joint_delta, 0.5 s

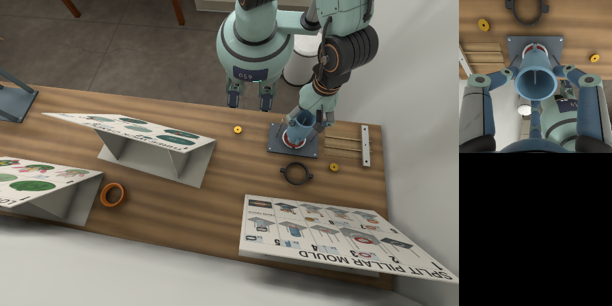R joints -30 12 119 -6 43 154, 340 195 171, 0 -1 -100, -50 -86 1, 64, tips 0 -40 146, 35 20 146, -35 20 146. Torso joints 281. Base. Camera 673 51 731, -32 -11 -94, -16 99 -6

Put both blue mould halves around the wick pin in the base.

R503512509504476516485t500508499i488493497m511494498 B500500500
